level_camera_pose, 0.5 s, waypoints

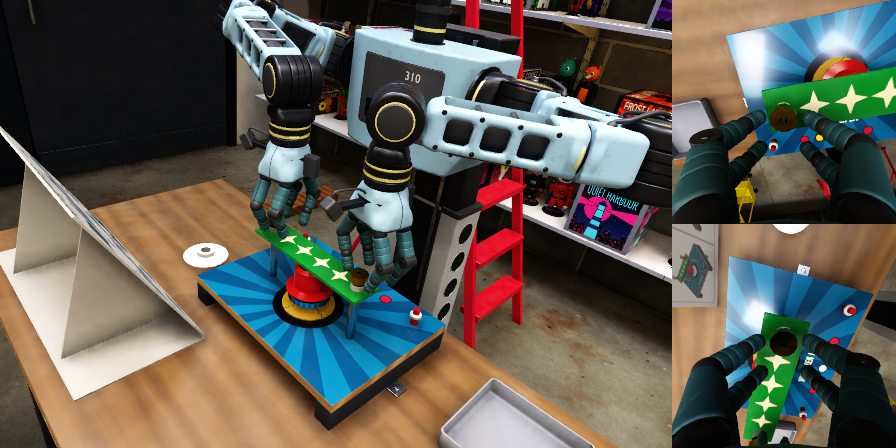R -45 367 650, 0 100 1, 54 -1 84, 36, tips 19 -26 131, 19 26 131, -19 25 131, -19 -25 131. L 86 367 532, 0 100 0, -54 0 84, 35, tips 19 26 131, 19 -26 131, -19 -26 131, -19 25 131. Base. Camera 534, 5 49 87, 99 -10 0
R489592413500600501554499584036t500500500i500500500m500500500r500500500 L521592383500600500446500584035t500500500i500500500m500500500r500500500 B500500500

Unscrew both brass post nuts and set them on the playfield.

R484592411500600500596500472035 L521592378500600500564500577035m500501500r500499500
